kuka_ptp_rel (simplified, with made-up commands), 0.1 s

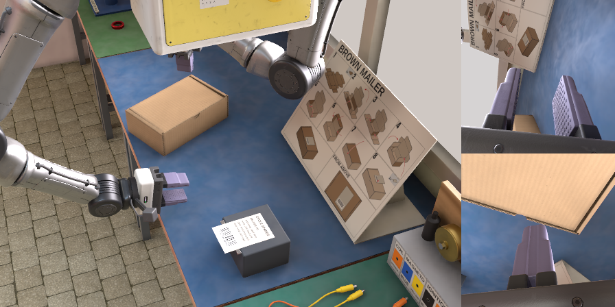R joints 3 -1 -36 106 1 -109 -19, 342 -17 1057, 0 0 -100, 82 -57 0, 0. L joints -12 44 -74 90 -22 37 -73, 14 99 958, -4 -99 -17, -4 17 -98, 36. Torso joints 667. Base. Camera -941 334 1916, 71 -26 -66, -35 -94 0

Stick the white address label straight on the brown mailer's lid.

L: PTP_REL {A1 0.33, A2 -1.19, A3 -2.36, A4 -3.45, A5 -2.84, A6 4.42, A7 -1.17}
